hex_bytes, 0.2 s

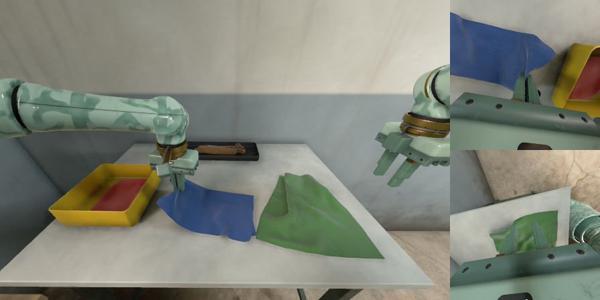R 401 249 281, 1 100 0, 0 0 -100, 29. L -132 318 311, -5 100 1, -99 -5 14, 3. Base. Head 0 32. Camera 1242, 0 52 85, 100 0 0

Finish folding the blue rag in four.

800800800800800800BBD7FD73176E7777FE7FDFFF800800800800800
